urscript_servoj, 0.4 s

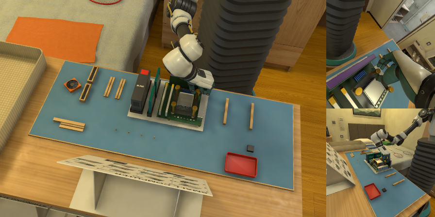R joints 25 28 86 67 -110 -81, 447 -309 99, 0 1 -100, -6 100 1, 21, tips 15 28 125, 24 65 126, 6 65 125, -10 40 66, -21 40 59. Torso joints 454. Base. Camera 1174 -599 1113, -54 12 -83, 14 99 5
servoj([0.4427, 0.4940, 1.4981, 1.1754, -1.9238, -1.4107])
rq_move(198)
set_thumb([0.015, 0.028, 0.125])
set_index([0.024, 0.065, 0.126])
set_middle([0.006, 0.065, 0.125])
set_ring([-0.010, 0.040, 0.066])
set_little([-0.021, 0.040, 0.059])
set_torso([0.454])
set_base([0.000, 0.000, 0.0000])

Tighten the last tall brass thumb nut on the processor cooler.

servoj([0.4453, 0.4922, 1.4921, 1.1716, -1.9289, -1.4081])
set_thumb([0.015, 0.029, 0.125])
set_middle([0.006, 0.065, 0.126])
set_ring([-0.010, 0.040, 0.065])
set_base([0.000, 0.000, 0.0004])
